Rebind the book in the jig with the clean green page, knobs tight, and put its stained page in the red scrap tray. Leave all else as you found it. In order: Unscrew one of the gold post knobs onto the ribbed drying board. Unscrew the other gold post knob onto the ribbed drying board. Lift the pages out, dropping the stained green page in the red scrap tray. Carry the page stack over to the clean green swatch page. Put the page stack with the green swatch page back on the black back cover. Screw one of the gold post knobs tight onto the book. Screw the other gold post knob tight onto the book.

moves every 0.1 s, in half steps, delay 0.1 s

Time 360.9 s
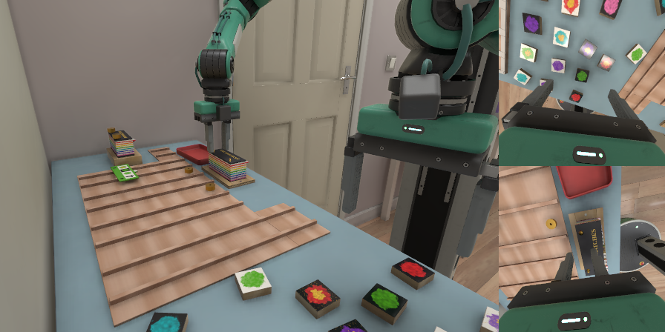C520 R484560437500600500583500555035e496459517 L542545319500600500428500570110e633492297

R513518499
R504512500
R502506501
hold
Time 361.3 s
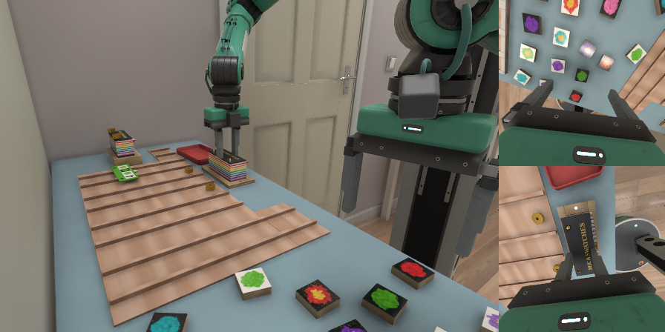C520 R486562436500600500583500555035e497461516 L542545319500600500428500570110e633492297

hold
R502500501
R500494504
R493492517
R487492527499498502500
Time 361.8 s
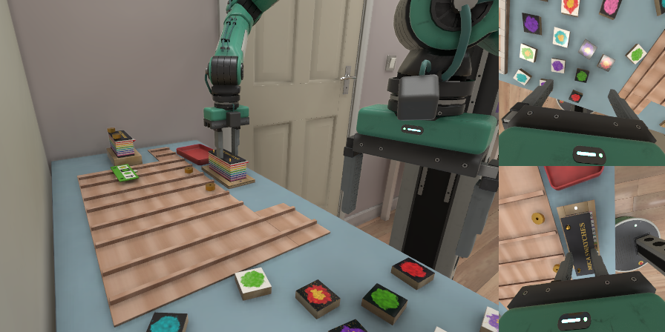C520 R486562437500600500583500555035e496459517 L542545319500600500428500570110e633492297

R491496522
R495498513500500500500
hold
hold
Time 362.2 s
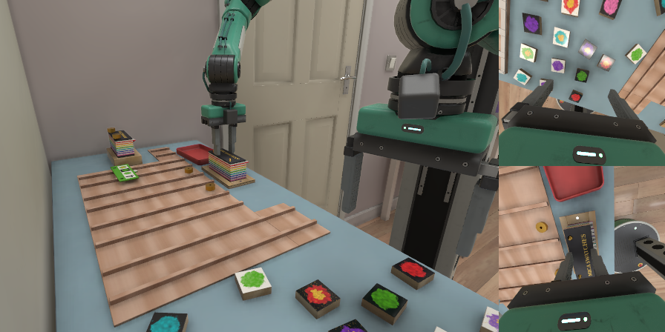C520 R484561441500600500583500556035e495456518 L542545320500600500428500570110e633492297

hold
R502496501500500500521
hold
hold
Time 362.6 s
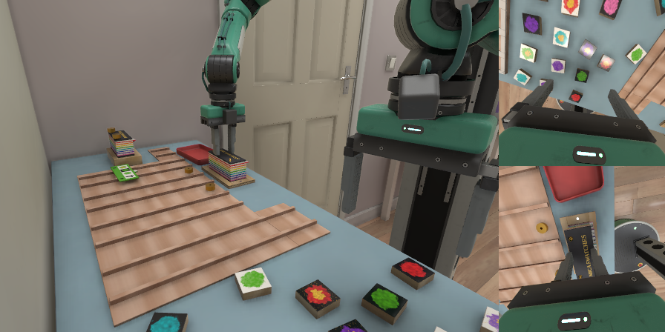C520 R483561441500600500583500556050e495456518 L542545319500600500428500570110e633492297

hold
R504500502
R504504502
R504510502
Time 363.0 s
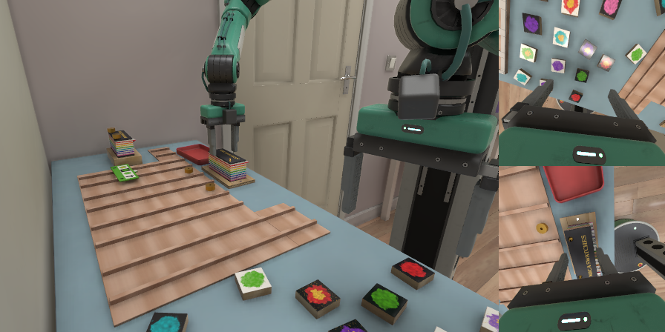C520 R483562441500600500583500556056e495456518 L542545319500600500428500570110e633492297

R504516500
R504522500
R502524501
R502520501
